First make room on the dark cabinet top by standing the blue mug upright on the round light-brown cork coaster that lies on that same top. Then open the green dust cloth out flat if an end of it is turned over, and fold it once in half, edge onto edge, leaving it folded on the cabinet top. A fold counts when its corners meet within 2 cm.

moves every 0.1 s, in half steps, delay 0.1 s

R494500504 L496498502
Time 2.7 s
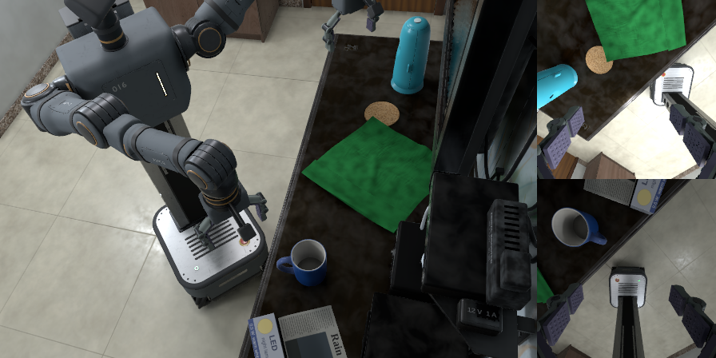C555 R460701358500600500413500451106e395663405 L528683472500600500413500451106e488656537

R494494504e502502500 L496492502
R494480504e502484498 L496478502e500478498
R494460502e500464500 L496460502e500460498
R492444504e502458498 L496444502e498442496
R492436504e504462494 L496436502e494432494
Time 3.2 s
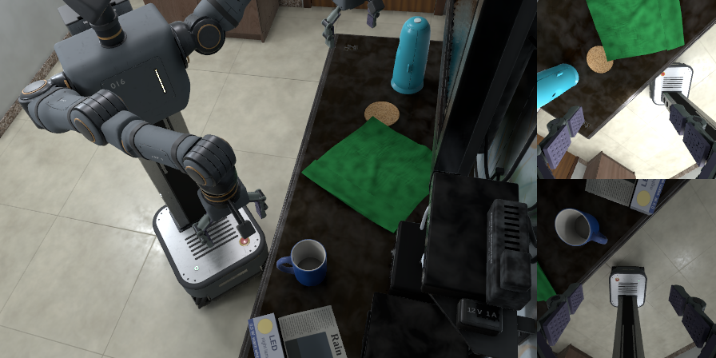C555 R460697358500600500413500451106e395660405 L528679472500600500413500451106e488653537

R492438504e504462494 L496436500e496434496
R494448502e500444500 L496446500e504448498
R494466502e498450504 L496464500e506468500
Re498470504 Le504486500
hold
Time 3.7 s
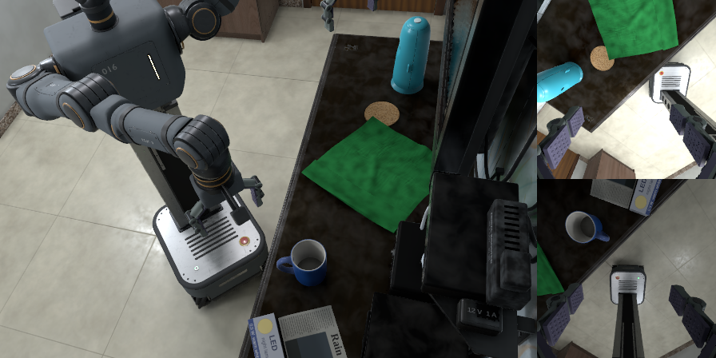C555 R459687358500600500413500451106e396649405 L528668472500600500413500451106e488641537

hold
hold
hold
L496498502
L502508500
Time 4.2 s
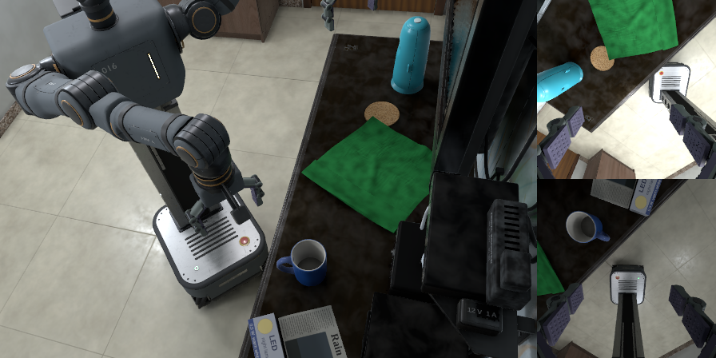C555 R460686358500600500413500451106e395648405 L528668472500600500413500451106e488641537

L512528494500498498500
L526558482500496498500
L538592472500494496500
L546624460498492496500
L546652450496490494500
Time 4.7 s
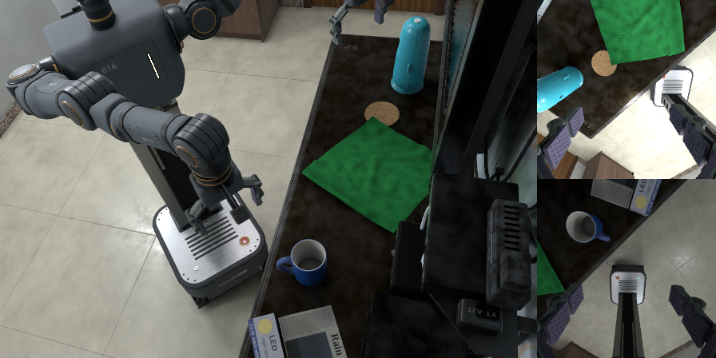C555 R459686358500600500413500451106e396649405 L533679469501600500414501448106e492646536

L540670444496490494500
L528682438494490492500e536634470
L514684436492488492500e524642472
L500676436488488492500e512646470
L488660440488488492500
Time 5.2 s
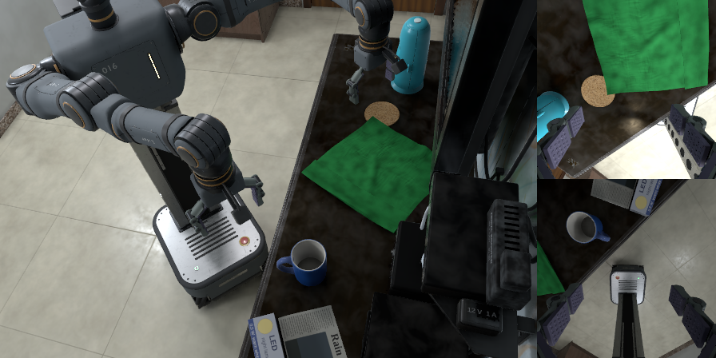C555 R460686358500600500413500451106e396649405 L541719455505600496419502441106e502678529

L480636448488490494500
L478606458490492494500
L480574470492494496500
L486542484
L490518494496498498500
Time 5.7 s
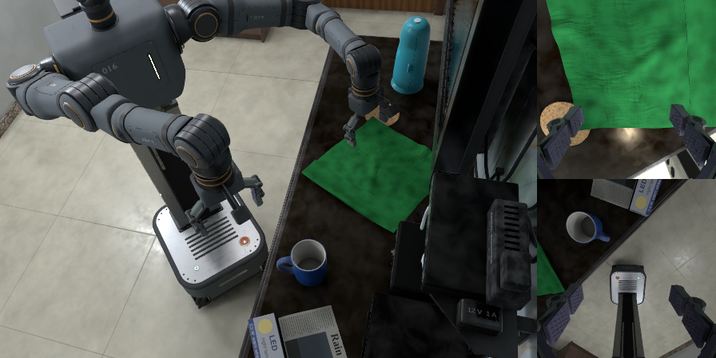C555 R460686358500600500413500451106e396649405 L538741446508599490423500437106e500695526

hold
hold
hold
hold
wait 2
R492500504 L494494504
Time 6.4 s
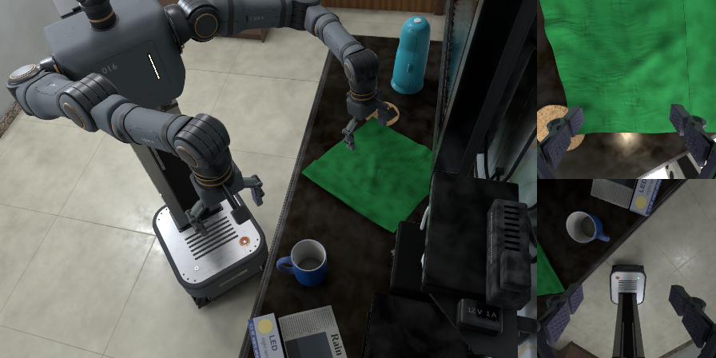C555 R460686358500600500413500451106e396649405 L537742446509599489423500436106e499696526

L494494506
hold
hold
L496496504
hold
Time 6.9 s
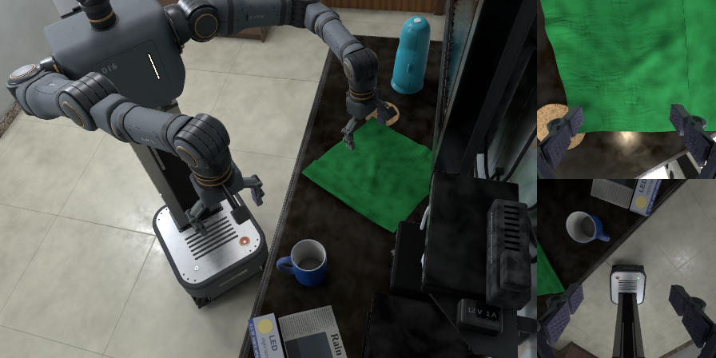C555 R460686358500600500413500451106e396649405 L537742446509599489423500436106e500695527

hold
R486498496500502498500 L492500478498500498460
R478496484500504498500 L488502448494500494460
R464492464498510498500 L482506412488500492460
R450490444498514498500 L478510388486500488500
R434486426496518498500 L476514384486500488460
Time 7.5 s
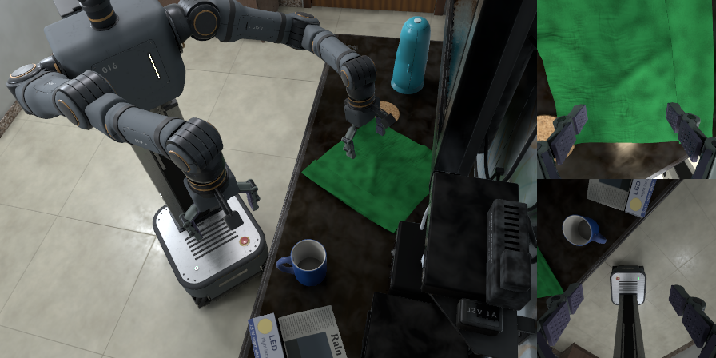C555 R457686354500600500411500454106e394647404 L536743437511598485423499436094e497708518

R420484414496522498500 L476520398488500488460
R406482410496526496500 L484532434492500492460
R398482410496526496500 L490540468496500494460
R394482414496526498500 L496532492498500496460
R394486420496526498500 L498516502500500498460
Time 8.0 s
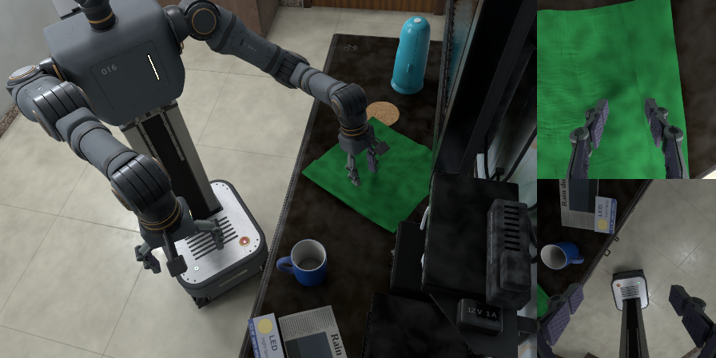C555 R440683334502600497405502469106e386644397 L533749420517596479423500436043e488725499

R402490428496524498500 L498504502500500500471
R414494440498520500500
R434494458498514500500
R452496474498510500500
hold
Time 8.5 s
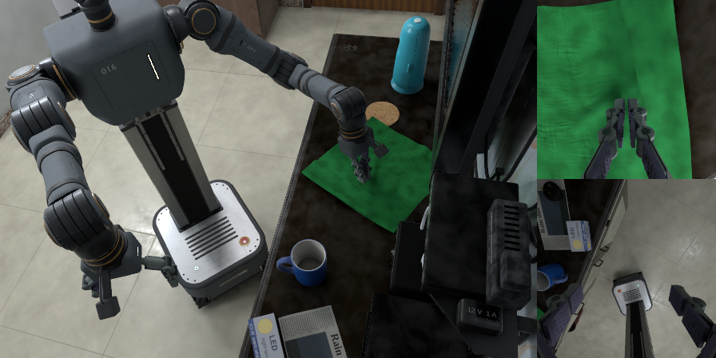C555 R423681320503600496401502484106e378646389 L533751420517596479423500436005e487726499

R484498500
hold
hold
hold
hold
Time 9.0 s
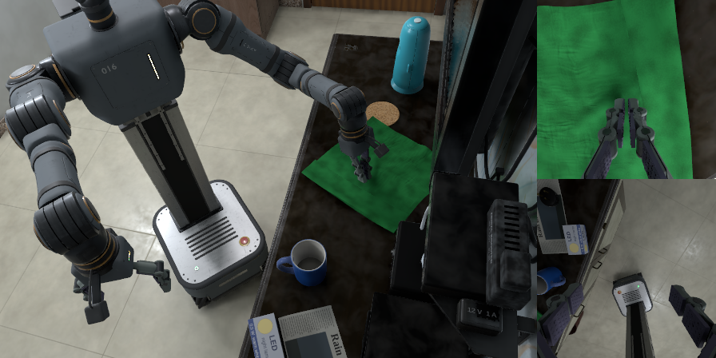C555 R421680319503600495401502485106e376644389 L533751421517596479423500436005e487726499

hold
hold
hold
L498496500
hold
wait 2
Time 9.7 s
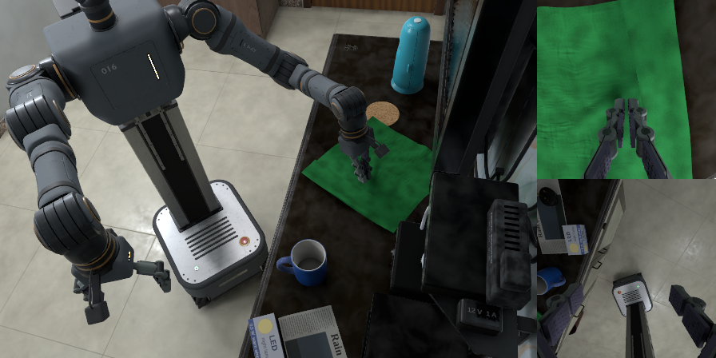C555 R421680319503600495401502485106e376644389 L533751420517596479423500436005e487726499

hold
L496500502
L496504502
L496508502
L498508502
L498506502
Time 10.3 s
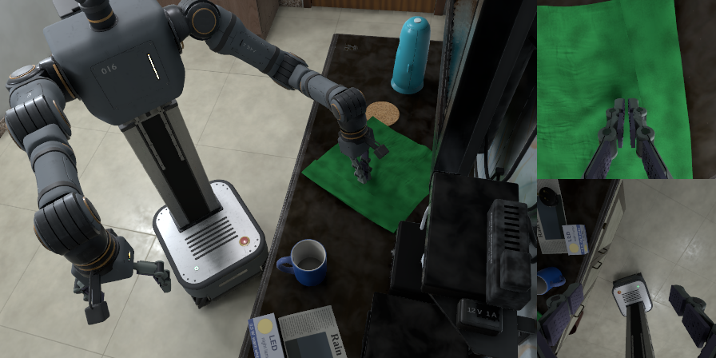C555 R421680319503600495401502485106e376644389 L533752420517596479423500436005e487726499

L498504502
L496504502
L496504502
L498504502
L498504500
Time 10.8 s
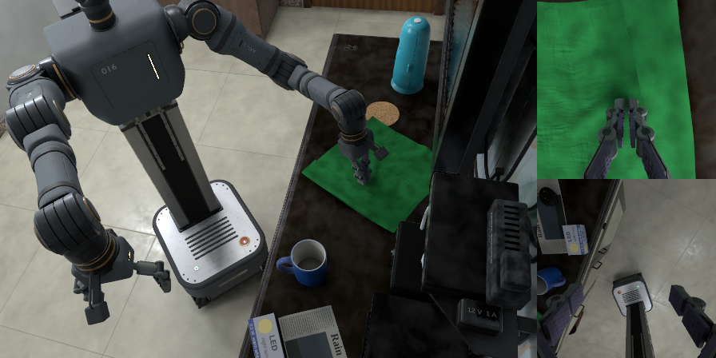C555 R421680319503600495401502485106e376644389 L533753420517596479423500436005e486727500

L498504500
L498498502
hold
hold
hold
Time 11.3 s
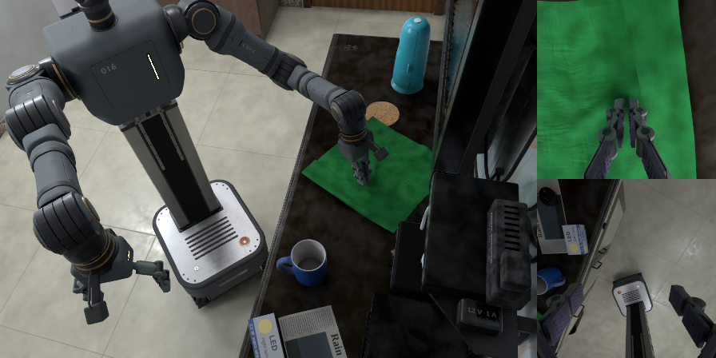C555 R420680319503600495401502485106e376644389 L533754420517596479423500436004e486727500

hold
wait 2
L494500500
L478502492
L460502484
L446502480
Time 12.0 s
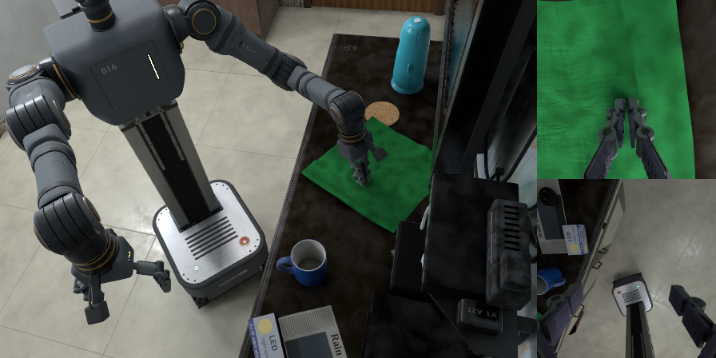C555 R421680319503600495401502485106e376644389 L531754420517596479423500436004e486727499

L446500478
L460500484
hold
L490492498
L494482502
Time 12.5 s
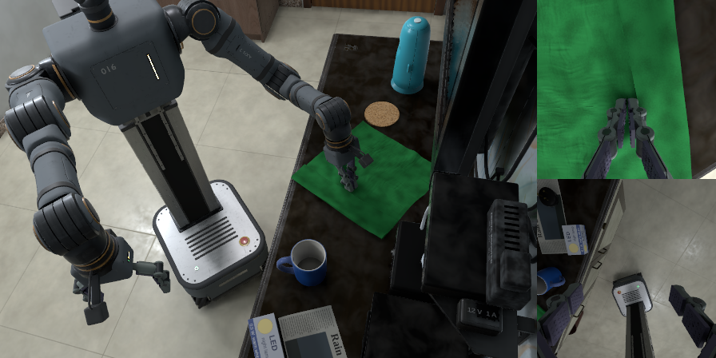C555 R420680319503600495401502485106e376644389 L524754416517596479423500436004e481732495

L496464502
L498452502
L498458500
hold
L498490502
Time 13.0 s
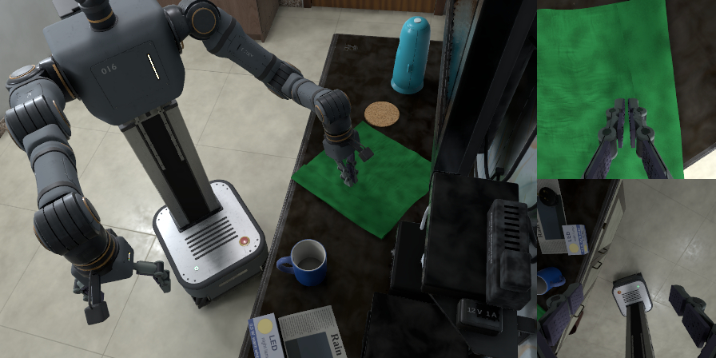C555 R420680319503600495401502485106e376644389 L523747416517596479423500436005e483730494

hold
hold
hold
L508496478496488504540
L518492450494474510540
L524488416492460518540
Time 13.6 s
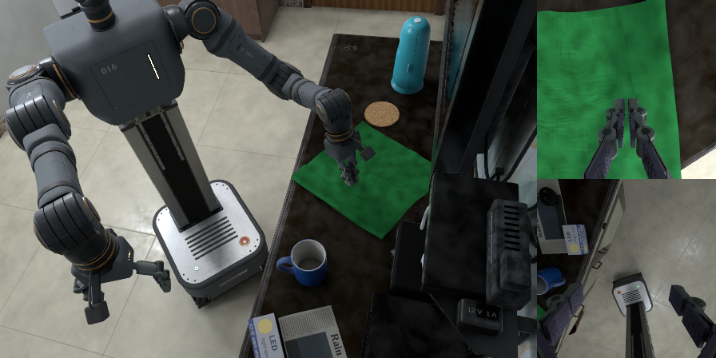C555 R420680319503600495401502485106e376644389 L524747415517596479425498434005e483729493

L520482390494452524540
L504476376496454526540
L484468372498458524540
L460460376502466520540
L444452384506474516540
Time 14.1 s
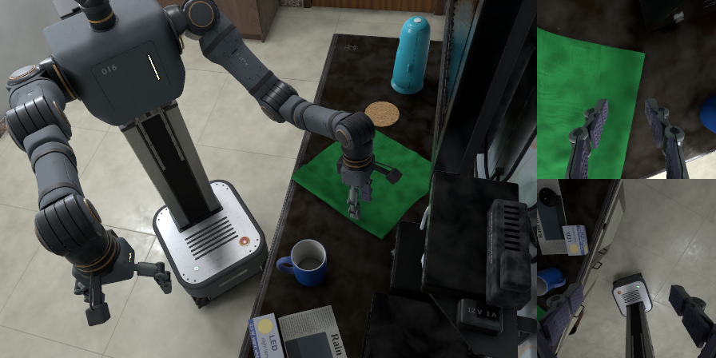C555 R421681319503600495401502485106e376644389 L527743391506598480451485414058e480722466

L430444392508480512540
L422440400510486508527
L414436410512490504500
L410434420514492502500
L406430432514494498500
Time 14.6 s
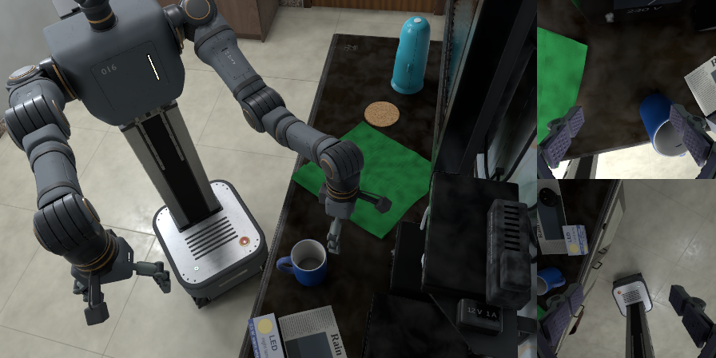C555 R421680319503600495401502485106e376644389 L512732369500599488463489408106e472704443

L408430442514496494500
L420438456512498492500
L436450470510500494500
L460470484
hold
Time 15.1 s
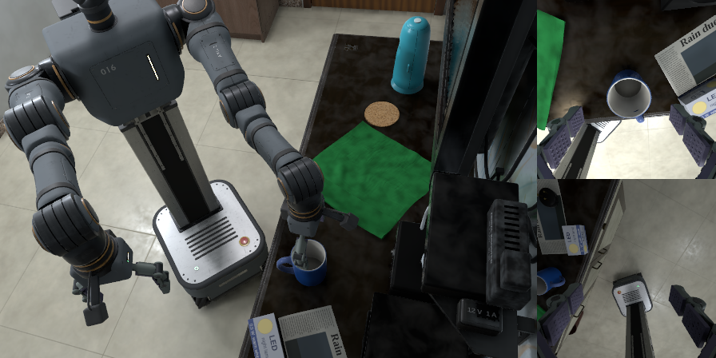C555 R420680319503600495401502485106e376644389 L495719358504600498465500406106e462686432

hold
hold
L498498506
hold
L498508506498500496500
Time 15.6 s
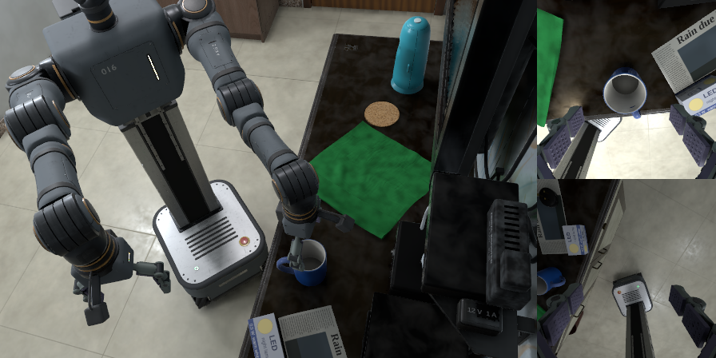C555 R420680319503600495401502485106e376644389 L494719357504600499465500406106e461683431

L498526504496500490500
L500544504494500484500
L500556504494500480500
L500562506492500480500
L500562506492500478500
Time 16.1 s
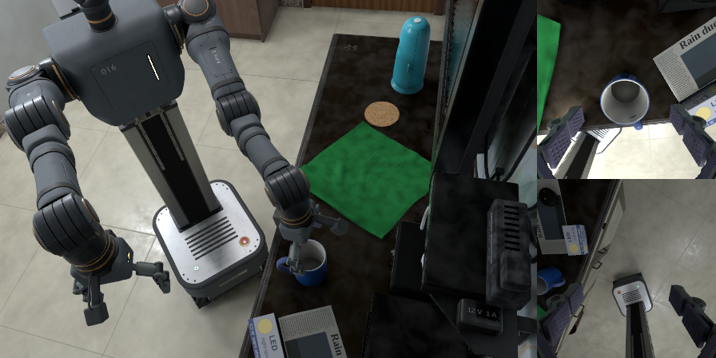C555 R420680319503600495401502485106e376644389 L495726357513599495465500406106e458693432

L500562504492500478500
L500562504492500478500
L500560504492500480500
L500554504494500480500
L500540504496500484500
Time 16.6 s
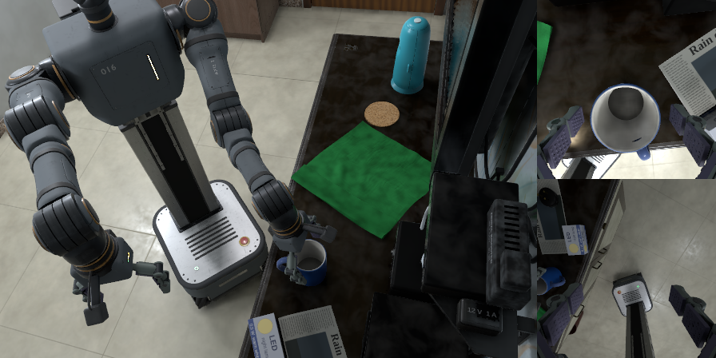C555 R420680319503600495401502485106e376644389 L495740357527596489465500406106e451709436

L498522502
L500508502498500496500
hold
hold
hold
L498496504500500500460
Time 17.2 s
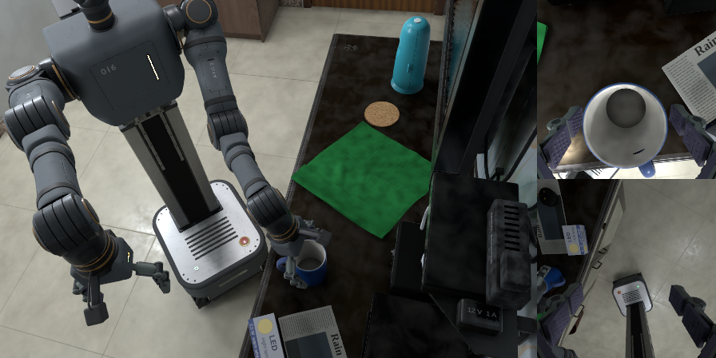C555 R420680319503600495401502485106e376644389 L495744357532594488465500406106e448713437

L498496504500500500460
L498498504500500500460
L500498504500500500460
hold
hold
L498498502
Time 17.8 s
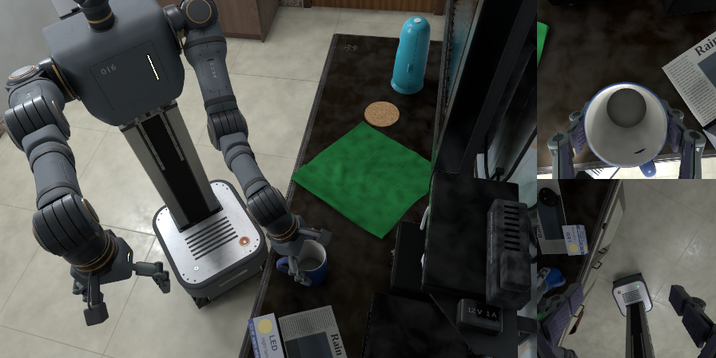C555 R420680319503600495401502485106e376644389 L495744358532594488465500406077e448713437

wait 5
L500498502
hold
hold
L508480514
L520462530500504500500
L548456552500514500500
L572462572500524500500
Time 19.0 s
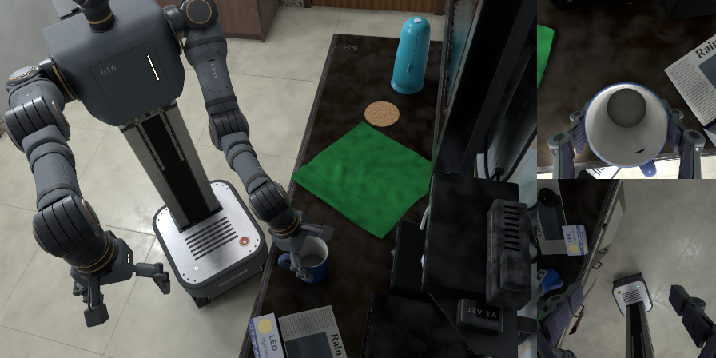C555 R420681318503600495401502485106e376644389 L497741360532594488464500407077e448714438

L590474588500532500500
L600480594500532500500
L600488598500528500500
L598490600500520498500
L594492604502512498500
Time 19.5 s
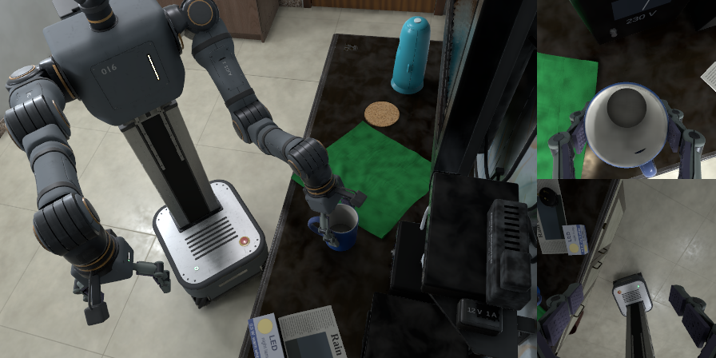C555 R421680319503600495401502485106e376644389 L516737378528594480445499416077e462721449

L590490608
L586492612
L582494614
L576494618
L568494620500498500500
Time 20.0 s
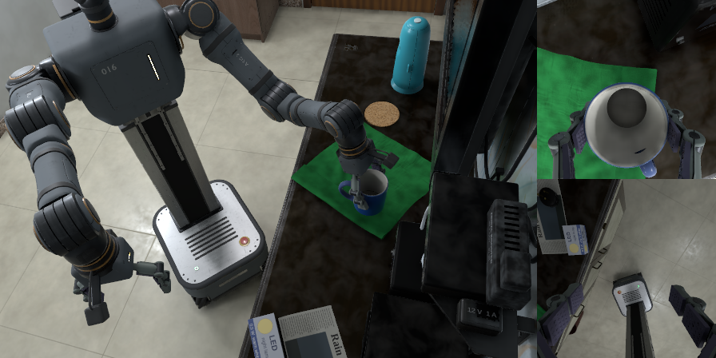C555 R421680319503600495401502485106e376644389 L536736400528594480442500419077e480724468

L558494618500494500500
L546494610500486500500
L536494602502474500500
L528494594502462500500
L522494592502456500500
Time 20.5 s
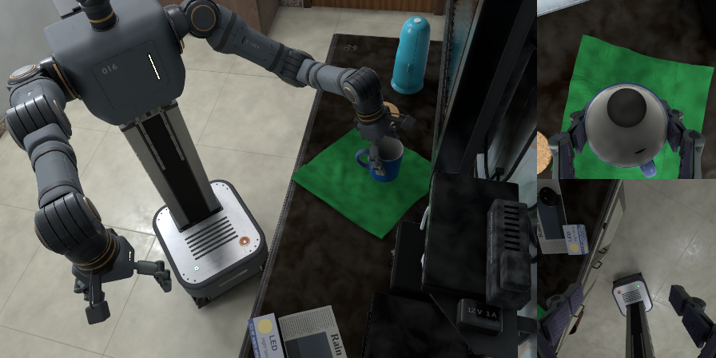C555 R421680319503600495401502485106e376644389 L548736424530594482450500413077e492720494

L518494590500454500500
L514494582500454500500
L510494572500454500500
L506494562500454500500
L504494558500454500500
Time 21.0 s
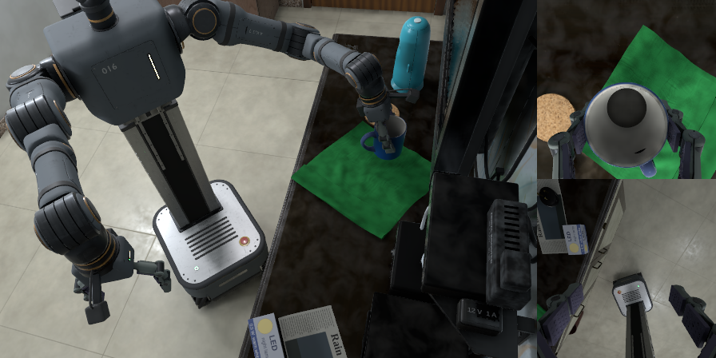C555 R421680319503600495401502485106e376644389 L552736441534594493482500402077e497711512

L504494556500452500500
L502494556500452500500
L500496558500452500500
L498496558500454500500
L498496556500454500500
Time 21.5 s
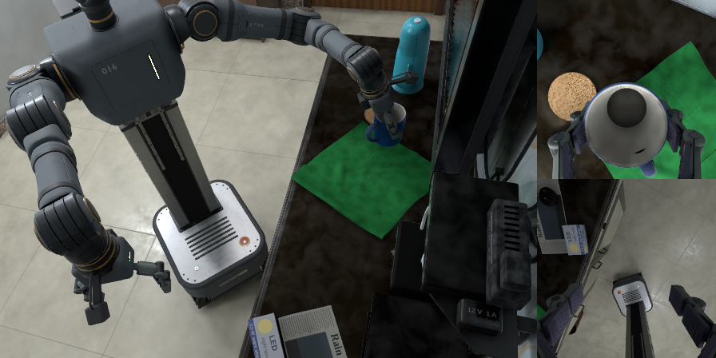C555 R421680319503600495401502485106e376644389 L553736452534594505517499401077e499704519

L496496554500454500500
L496498550500454500500
L494498546500454500500
L494498544500452500500
L492498544500452500500
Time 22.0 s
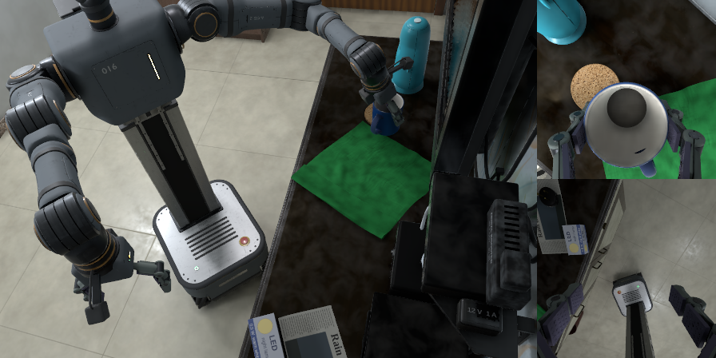C555 R421680319503600495401502485106e376644389 L553736462531594516549499413077e500696525

L492498544500452500500
L492498544500454500500
L490500542500454500500
L490500542500454500500
L492502542500454500500
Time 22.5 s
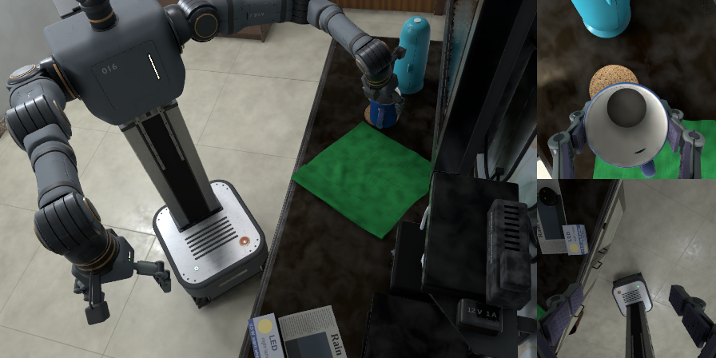C555 R421680319503600495401502485106e376644389 L553737470523594526576499435077e500692527

L494506542500454500500
L498512540500456500500
L500516538500462500500
L500510526500474500500
L498502516
